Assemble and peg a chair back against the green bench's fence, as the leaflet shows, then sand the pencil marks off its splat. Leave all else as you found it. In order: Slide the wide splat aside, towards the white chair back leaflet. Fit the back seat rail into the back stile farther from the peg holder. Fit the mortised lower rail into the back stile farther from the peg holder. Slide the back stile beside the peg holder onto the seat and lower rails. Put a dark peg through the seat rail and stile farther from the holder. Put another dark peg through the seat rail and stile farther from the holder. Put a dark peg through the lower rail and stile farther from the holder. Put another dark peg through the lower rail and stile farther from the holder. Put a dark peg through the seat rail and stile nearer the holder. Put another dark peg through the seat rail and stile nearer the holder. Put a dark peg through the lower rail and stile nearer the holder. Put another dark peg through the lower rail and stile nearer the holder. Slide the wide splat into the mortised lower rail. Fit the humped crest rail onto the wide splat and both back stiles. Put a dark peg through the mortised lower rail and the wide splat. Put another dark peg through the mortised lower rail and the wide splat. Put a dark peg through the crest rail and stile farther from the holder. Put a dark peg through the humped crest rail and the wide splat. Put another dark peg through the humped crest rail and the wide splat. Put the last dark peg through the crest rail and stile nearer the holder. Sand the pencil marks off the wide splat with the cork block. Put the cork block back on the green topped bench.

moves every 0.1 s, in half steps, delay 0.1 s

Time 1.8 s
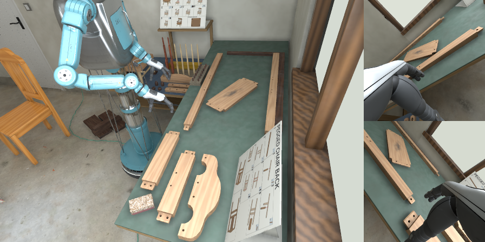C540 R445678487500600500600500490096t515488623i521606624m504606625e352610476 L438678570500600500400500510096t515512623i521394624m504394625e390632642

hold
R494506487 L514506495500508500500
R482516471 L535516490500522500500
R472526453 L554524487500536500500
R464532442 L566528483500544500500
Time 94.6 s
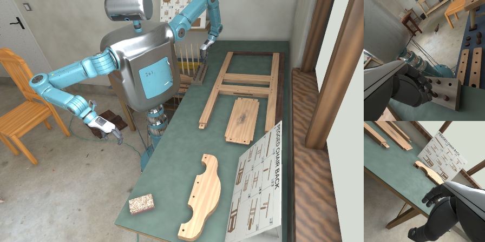C540 R392677438500600500591500460064t515507624i521586625m505586625e311623488 L520693652500600500580500560001t513460624i524441626m506447624e526584634

L608502432500430500500t504485495i497512496m500504499
L611502432499430498500
L611502432499430498500m500503499
L611502432499430498500i497513495m500502499
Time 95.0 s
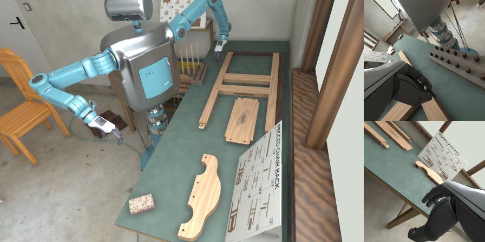C540 R392677438500600500591500460064t515507624i521586625m505586625e311623488 L543693637500600501541499591000t513459624i524440626m506449624e528586633

L611502432499430498500
L611500432499430498500
L611500432499428498500
L611502432500428497500
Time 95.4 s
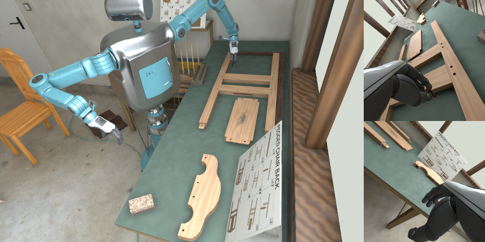C540 R392677438500600500591500460064t515507624i521586625m505586625e311623488 L566693623499600500491500600000t513459624i524441626m506449624e529588632

L610502430502430499500
L611500432500430500500t505486495m501500500
L611500432500430497500
L611500435500430497500
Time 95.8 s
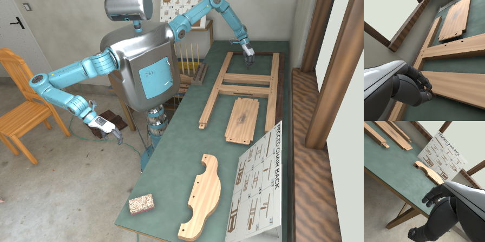C540 R392677438500600500591500460064t515507624i521586625m505586625e311623488 L589693608499600500444499583000t513459624i524441626m506449624e533590629

L609500436500430497500
L607500437500432497500
L604500439500434497500
L591506446500442497500
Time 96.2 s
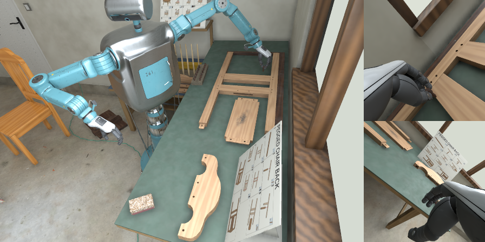C540 R392677438500600500591500460064t515507624i521586625m505586625e311623488 L612693594499600500411499546000t514459624i524440626m506449624e541593616

L566524459500458497500
L538530474500474497500
L516520491
hold
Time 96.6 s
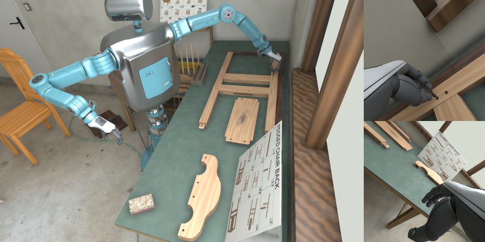C540 R392677438500600500591500460064t515507624i521586625m505586625e311623488 L624697586499600500402499521000t514459624i524440626m506449624e548600594

hold
hold
L496484501
L487468499
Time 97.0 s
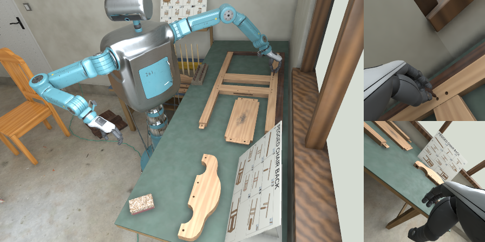C540 R392677438500600500591500460064t515507624i521586625m505586625e311623488 L624697586500600501402500520000t514459624i524440626m506449624e548601594

L461470496
L439482494
L435490491t505487495m500499501
L445494492
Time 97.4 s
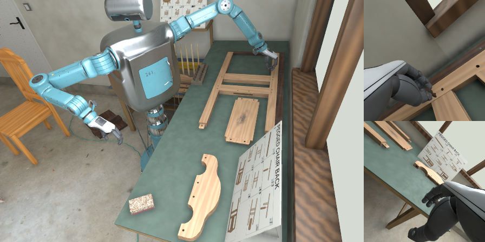C540 R392677438500600500591500460064t515507624i521586625m505586625e311623488 L615691585500600500402500520000t514459624i524440626m506449624e545592601

L469498495
L489500498t505489496
Lt505492497i498511496m500498501
hold
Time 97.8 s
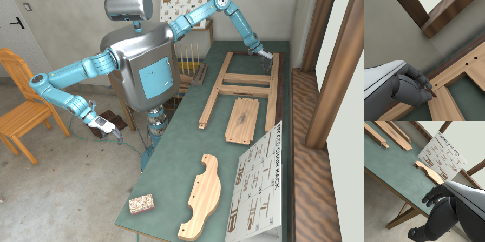C540 R392677438500600500591500460064t515507624i521586625m505586625e311623488 L609691584500600501402500520000t514460624i524440626m506449624e542589609

Lt505491497i497513495m500497501
Le498506514
Le495514531
Le491520540
